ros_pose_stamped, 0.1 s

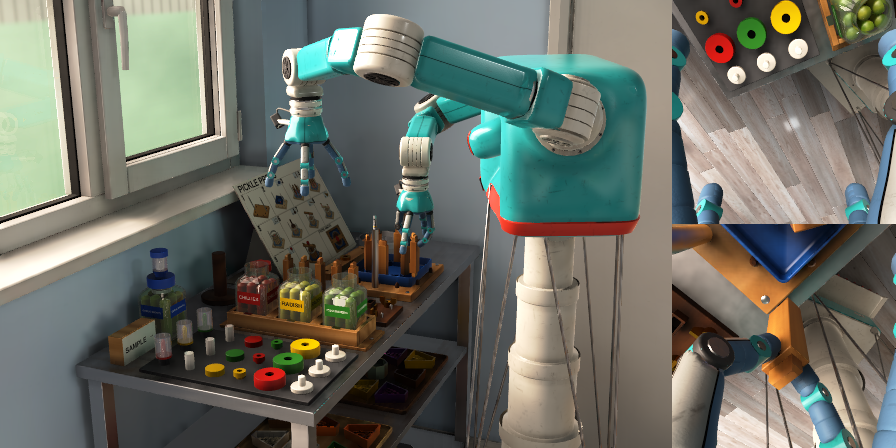R 262 -257 142, 0 -1 -100, -93 37 -1, 11, tips 0 -12 123, 78 0 120, 0 13 122, -80 0 120. L 479 104 369, 0 0 -100, 0 -100 0, 126, tips 0 73 123, 73 0 123, 0 -73 123, -73 0 123. Base. Camera 346 1711 732, 5 -96 -27, -100 -5 -1
right_pose: {position: {x: 0.2621, y: -0.2570, z: 0.1417}, orientation: {x: 0.563, y: -0.826, z: 0.004, w: 0.000}}
right_gripper: {position: 0.0112}
right_thumb: {thumb_x: 0.0000, thumb_y: -0.0119, thumb_z: 0.1226}
right_index: {index_x: 0.0784, index_y: 0.0000, index_z: 0.1203}
right_middle: {middle_x: 0.0000, middle_y: 0.0126, middle_z: 0.1225}
right_ring: {ring_x: -0.0800, ring_y: 0.0000, ring_z: 0.1197}
left_pose: {position: {x: 0.4793, y: 0.1044, z: 0.3690}, orientation: {x: 1.000, y: 0.000, z: -0.001, w: 0.000}}
left_gripper: {position: 0.1261}
left_thumb: {thumb_x: 0.0000, thumb_y: 0.0727, thumb_z: 0.1231}
left_index: {index_x: 0.0728, index_y: 0.0000, index_z: 0.1231}
left_middle: {middle_x: 0.0000, middle_y: -0.0728, middle_z: 0.1231}
left_ring: {ring_x: -0.0728, ring_y: 0.0000, ring_z: 0.1231}
base: {forward: 0.0000, left: 0.0000, turn_left: 0.000}

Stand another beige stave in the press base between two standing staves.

right_pose: {position: {x: 0.2393, y: -0.3122, z: 0.1415}, orientation: {x: 0.564, y: -0.826, z: 0.003, w: 0.003}}
right_gripper: {position: 0.0000}
right_thumb: {thumb_x: 0.0000, thumb_y: -0.0038, thumb_z: 0.1185}
right_index: {index_x: 0.0752, index_y: 0.0000, index_z: 0.1216}
right_middle: {middle_x: 0.0000, middle_y: 0.0006, middle_z: 0.1164}
right_ring: {ring_x: -0.0760, ring_y: 0.0000, ring_z: 0.1217}
left_pose: {position: {x: 0.4792, y: 0.1043, z: 0.3691}, orientation: {x: 1.000, y: 0.000, z: 0.000, w: 0.000}}
base: {forward: 0.0000, left: 0.0000, turn_left: -0.001}
